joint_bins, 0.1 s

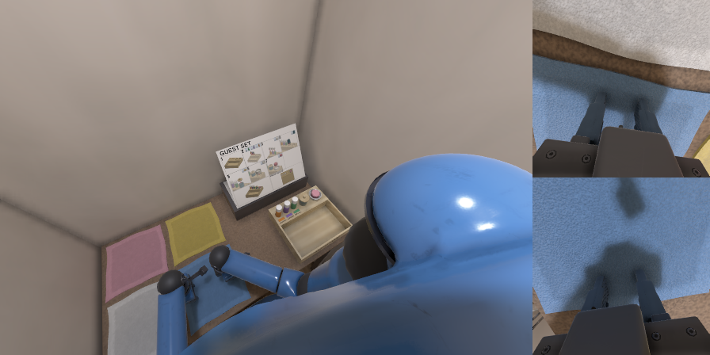R joints -41 -2 89 0 -88 -50, 341 9 19, 1 0 -100, 100 1 1, 40. L joints -9 -14 101 0 -87 100, 343 174 18, 0 1 -100, 100 1 0, 41. Torso joints 810. Base. Camera 96 -37 911, 55 -31 -78, -49 -87 0

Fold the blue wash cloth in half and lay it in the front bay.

128 128 127 128 129 128 108 128 128 127 128 129 128 103 128 128 128 128
